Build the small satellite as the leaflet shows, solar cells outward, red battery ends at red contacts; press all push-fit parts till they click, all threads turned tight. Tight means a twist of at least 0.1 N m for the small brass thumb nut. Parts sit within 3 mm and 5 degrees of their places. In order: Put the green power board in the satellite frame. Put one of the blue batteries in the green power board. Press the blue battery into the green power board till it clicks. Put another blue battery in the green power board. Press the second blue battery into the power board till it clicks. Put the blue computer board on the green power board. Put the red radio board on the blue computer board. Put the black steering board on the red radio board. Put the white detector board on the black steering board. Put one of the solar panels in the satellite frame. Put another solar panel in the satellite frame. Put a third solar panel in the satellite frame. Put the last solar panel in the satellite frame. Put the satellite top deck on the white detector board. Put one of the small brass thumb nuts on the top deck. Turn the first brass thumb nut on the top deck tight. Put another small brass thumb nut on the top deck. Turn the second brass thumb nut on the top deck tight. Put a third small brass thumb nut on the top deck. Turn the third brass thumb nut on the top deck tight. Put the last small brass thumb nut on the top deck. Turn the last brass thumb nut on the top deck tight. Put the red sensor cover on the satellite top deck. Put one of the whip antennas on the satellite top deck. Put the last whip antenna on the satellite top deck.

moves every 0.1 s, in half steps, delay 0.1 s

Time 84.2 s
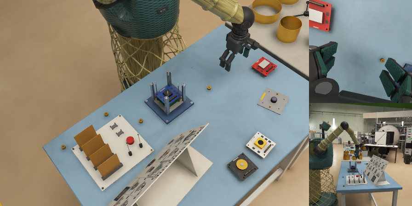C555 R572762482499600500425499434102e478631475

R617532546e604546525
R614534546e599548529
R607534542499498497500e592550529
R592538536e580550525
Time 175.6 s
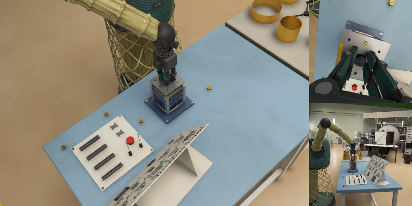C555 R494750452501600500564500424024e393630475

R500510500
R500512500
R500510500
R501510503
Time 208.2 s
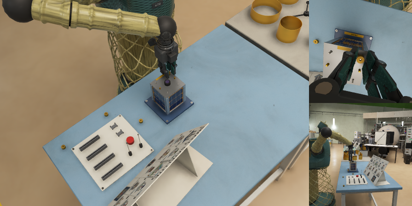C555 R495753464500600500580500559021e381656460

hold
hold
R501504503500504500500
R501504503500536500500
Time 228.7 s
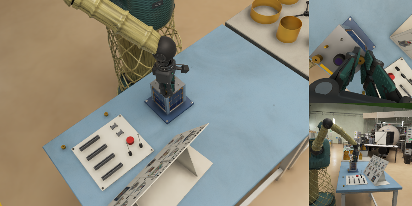C555 R494754440500600501447501415013e403626477

R499498502501618503500e572444551
R499498502501618503500
R499498502501618503500e585452556
R499498502501618503500e588458555
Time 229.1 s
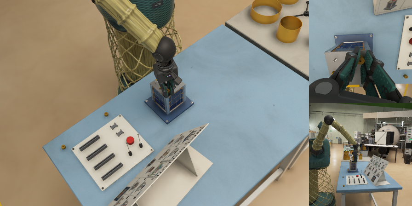C555 R494754440501600501403501476013e415617485

R500498500499618504500
R500498500502618504500e596470558
R500498500502620504500e593476556
R500498500501620503500
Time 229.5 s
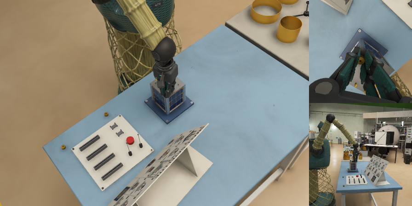C555 R494754440501600501420500560013e433609497

R500498500499618504500e597486557
R500498500499616504500
R500498500501586503500
R500498500499540502500
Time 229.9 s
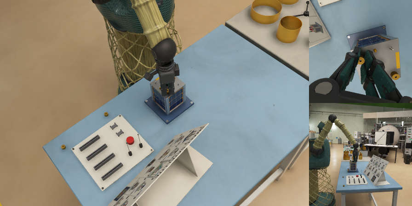C555 R494754440500600501497499600013e452607509

hold
hold
R500486500499500502510
R500476500499492502508
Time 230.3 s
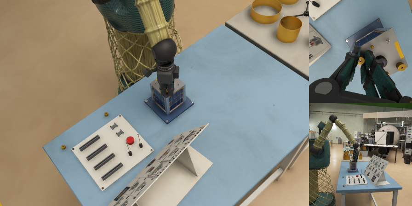C555 R494754440500600501515499599013e457606512

R501478503500450500500
R501494503500404500500e417500458
R497502498501384498500
R497502498501382498500
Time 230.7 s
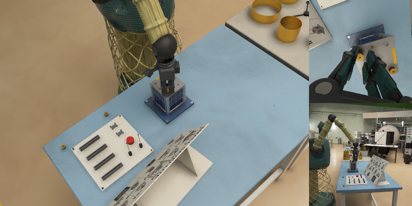C555 R494750440499600501479499598021e448605509

R502498501500382500500e410518444
R504498505500382500500
R502500501501382498500
R498502499501382498500e411540442
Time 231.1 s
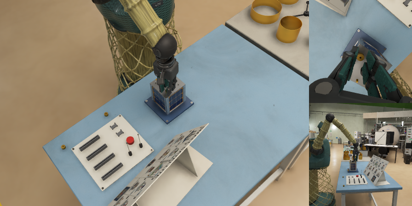C555 R494750440499600501406499535021e424611493

R500500500500382500500
R502498501500382500500e417550444
R502500501501382498500
R500502500501384498500e428558446
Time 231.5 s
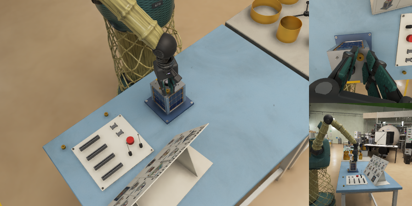C555 R494750440499600501409500458021e410619484

R500502500501384498500
R502500501500382500500e443560456
R502498501500384500500
R502500501501386498500
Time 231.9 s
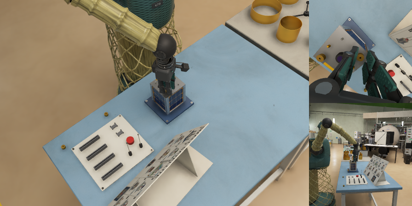C555 R494751440499600501485501401021e394634471

R502500501501388498500e460554466
R499502502500388500500
R500500500500388500500e469548471
R502500501501390498500
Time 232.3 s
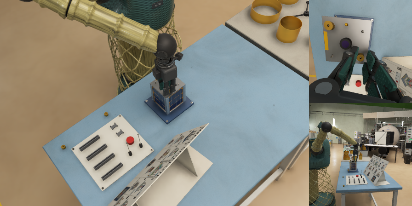C555 R494751440499600501564501423021e387645465

R502500501501392498500e476544479
R501500503500394500500
R502500501498394499500e481540482
R502500501501392498500
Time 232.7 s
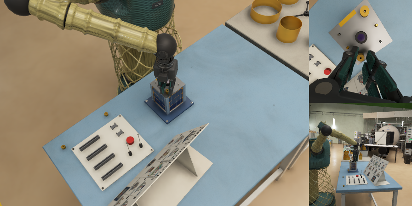C555 R494750440499600501599501484021e383652462

R499504502501406498500
R500514500500446500500
R502522501500482500479e501516491
Re500512493
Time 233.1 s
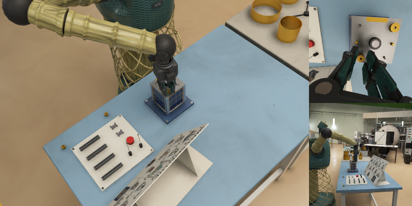C555 R494752440500600501589500546021e381658459

hold
hold
R501500503500514500500
R501500503500554500500
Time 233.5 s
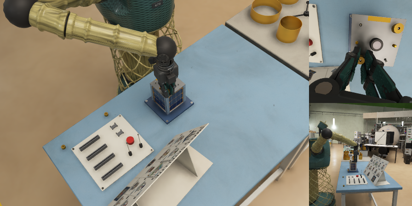C555 R494754440500600501589500546013e381659458

R501500503499590502500e514472512
R501500503499606502500
R500498500500610500500
R499498502502610501500e519460518
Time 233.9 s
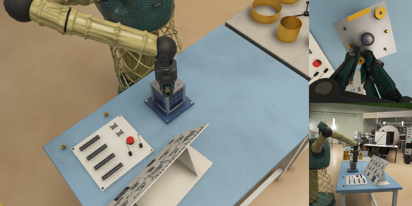C555 R494754440500600501600500492013e383654460

R499498502501608503500
R500498500501608503500e525458520
R502498501499608502500
R500498500499608502500e532454527
